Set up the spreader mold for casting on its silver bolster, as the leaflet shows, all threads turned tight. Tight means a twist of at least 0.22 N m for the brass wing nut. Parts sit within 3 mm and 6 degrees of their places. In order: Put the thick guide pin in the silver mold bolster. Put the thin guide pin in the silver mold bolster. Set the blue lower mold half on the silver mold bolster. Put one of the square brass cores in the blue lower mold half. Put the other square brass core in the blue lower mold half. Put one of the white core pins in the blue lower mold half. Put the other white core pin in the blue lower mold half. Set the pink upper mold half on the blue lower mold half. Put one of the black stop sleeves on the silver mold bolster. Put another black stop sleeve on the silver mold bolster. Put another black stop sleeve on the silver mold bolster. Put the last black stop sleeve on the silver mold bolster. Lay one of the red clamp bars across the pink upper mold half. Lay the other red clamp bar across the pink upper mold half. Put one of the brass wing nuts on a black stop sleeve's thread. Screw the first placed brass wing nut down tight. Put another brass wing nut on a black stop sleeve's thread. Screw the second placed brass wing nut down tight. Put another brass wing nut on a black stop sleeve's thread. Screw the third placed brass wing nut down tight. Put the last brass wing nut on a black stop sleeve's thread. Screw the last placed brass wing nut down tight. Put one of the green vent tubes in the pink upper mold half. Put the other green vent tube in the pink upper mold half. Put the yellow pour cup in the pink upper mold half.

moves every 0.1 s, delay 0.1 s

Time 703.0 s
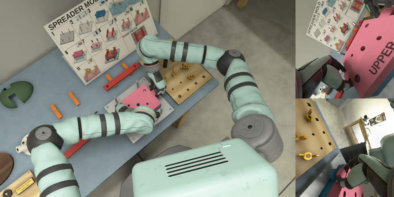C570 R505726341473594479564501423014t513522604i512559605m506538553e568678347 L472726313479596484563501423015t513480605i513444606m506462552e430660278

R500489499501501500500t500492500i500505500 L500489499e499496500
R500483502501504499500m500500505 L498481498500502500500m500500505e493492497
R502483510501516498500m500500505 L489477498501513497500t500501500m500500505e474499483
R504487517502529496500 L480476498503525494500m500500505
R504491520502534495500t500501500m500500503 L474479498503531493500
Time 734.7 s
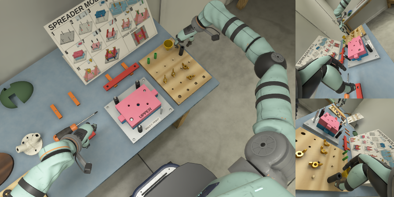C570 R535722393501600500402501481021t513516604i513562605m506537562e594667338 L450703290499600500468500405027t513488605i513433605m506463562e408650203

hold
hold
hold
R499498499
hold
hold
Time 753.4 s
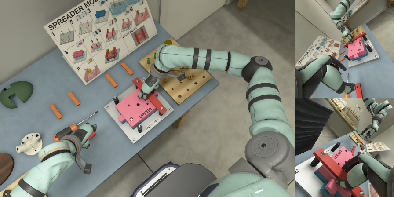C570 R499722336498600498424497435021t513522604i518555605m504555605e586673338 L450703289499600500468500405027t513488605i513433605m506463562e409650203

Rt500499500i500502500m500502500
Rt500499500i500502500m500502500
Rt500499500i500503501m500503501
Rt500496500i500507501m500506501
Rt500495500i500508501m500507501
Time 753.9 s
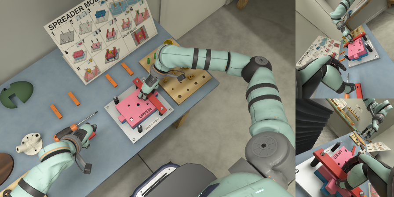C570 R499722336499600498424497435025t513519605i518556605m504557605e586673338 L450703290500600500468500405027t513488605i513433605m506463562e409650203

Ri500509501m500508501
Rt500499500i500508501
Ri500507501m500505501
R501501499i500506500
hold
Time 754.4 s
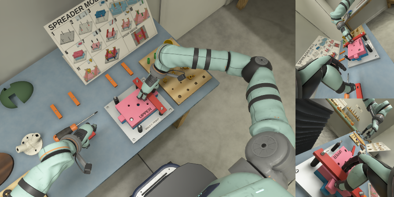C570 R499722336498600498424497435036t513515605i518563605m504564605e586673338 L450703290499600500468500405027t513488605i513433605m506463562e409650203

hold
Rm500501501
Ri500500501
Ri500499500
Ri500498500
Ri500498500m499501501
Ri500497500
Ri500497500
Ri500497500m500501501
Ri500497500 Lt500503501i500497501m499500504
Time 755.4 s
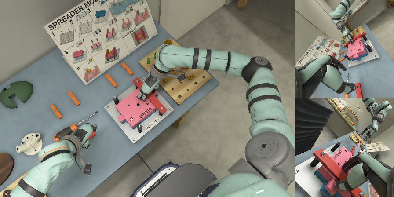C570 R499722336498600498425497434036t513516605i518564605m503564605e586673338 L450703289500600500468500405027t513488605i513433605m506463562e409650203

Ri500497500 Lt500509501i502489501m499499517
Rm500501501 Lt500517500i504485500m498482535
Lt500519498i505482498m498454537
Lm499455525
Lm500466508
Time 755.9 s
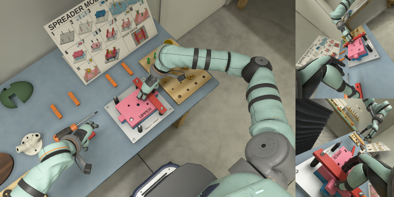C570 R499722336498600498424497435035t513516605i518563606m503563605e586673338 L450703289500600500468500405075t513508604i517412605m503427605e409650203

Rm500500501 Lm500483500
Lm500492499
Rt500498500i500502499m500503500 L500499499500499500500t500498501i500503501m500503500
Rt500496500i500504499m500505500 L497498499500495500500t500492501i500508501m500511500
R501500500t500497500i500505500m500506500 L492500499500490500500t500489501i500511501m500512500
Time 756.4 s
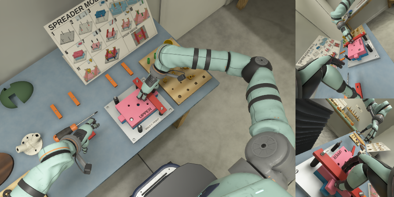C570 R499722336498600498425497434037t513514605i518564605m503564605e586673338 L449703289500600500471500404080t512508604i518415605m503417606e408650203

Rm500506501 L485510498500480500500t500489501i500512500m500511500
Rt500499500m500505501 L478520496501472500500t500491500i500511500m500512500
L476525495501468500500i500511500m500510500
R501499498 L475526496501467501500t500497498i500505500m500505500
L475527497501467501500t500493500i500505500m500503500
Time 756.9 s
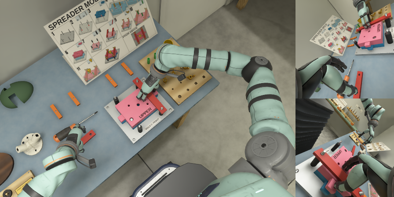C570 R499722336498600498424497435043t513512605i518567605m503568605e586673338 L438714288500600500521500402050t513495605i518432606m503433606e409656200

R501497499 L476527497501467501500t500498500i500502500m500502500
R502491500 L476528496501468501500t500494500i500506499m500504499
R505485503500502500500m500499500 L478529496501470501500t500497500i500501500m500500499
R516482510500508500500m500497500 L486529497500480501500i500502500m500501500
R527481517501513500500 L495528499500492501500t500498500i500498501m500498501
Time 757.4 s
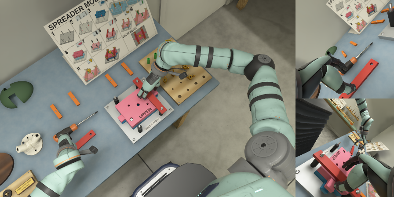C570 R502717339499600498421498439043t513512605i518567605m503569606e590669338 L426730287500600501568501426041t513489605i518435605m503435605e412669202

R533481521501515500500 L500522499i500499500
R535482522500516499500 L501515498m500499500
R535483522500516499500 L500507499
R534483522501516499500 L500502499
R533483522501516499500
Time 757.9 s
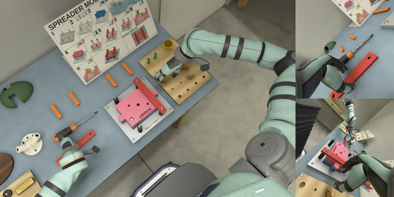C570 R521708351499600500406499465042t513512605i518567605m503567606e609657334 L426738287499600501569502427041t513487605i518434605m503434605e414674203

R531484521500515499500
R525490516500511499500
R517496510500507499500
R508498504500504499500
R502498501
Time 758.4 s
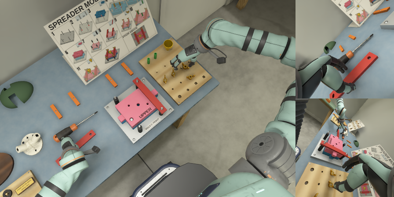C570 R532704359500600500401500483042t513512605i518567605m503567606e617649330 L426738287499600501569502427041t513487605i518434605m503434605e414674203

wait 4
R500498498
hold
hold
L500502499t500497500i500503500m500503500
L501505498t500495500i500505500m500505500
